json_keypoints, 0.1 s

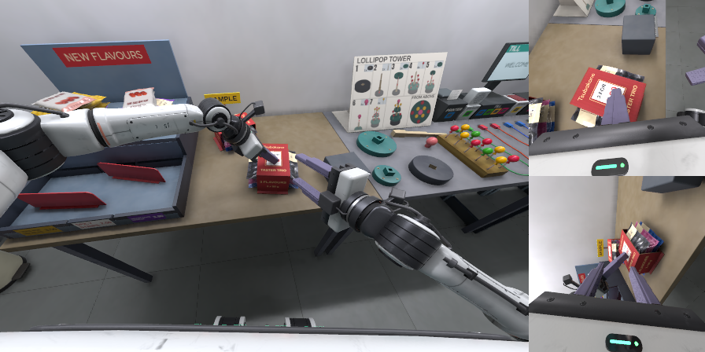R 463 -88 940, 83 45 -32, -36 1 -93, 60. L 579 -24 866, 27 -56 -79, -90 -44 0, 0. Base. Camera 147 1 1280, 65 1 -76, 1 -100 0
{"right": {"points": [363.3, -142.0, 977.5, 477.7, -88.1, 977.0, 449.2, -87.6, 902.3]}, "left": {"points": [546.4, 42.5, 960.4, 569.7, -28.5, 865.9, 587.7, -19.7, 866.0]}, "base": [0.0, 0.0, 0.000]}

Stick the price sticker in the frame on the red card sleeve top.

{"right": {"points": [363.8, -142.1, 977.4, 478.2, -88.1, 976.6, 449.5, -87.6, 902.0]}, "left": {"points": [546.6, 42.3, 968.6, 569.6, -28.5, 874.0, 587.9, -19.7, 874.0]}, "base": [0.2, 0.0, 0.000]}
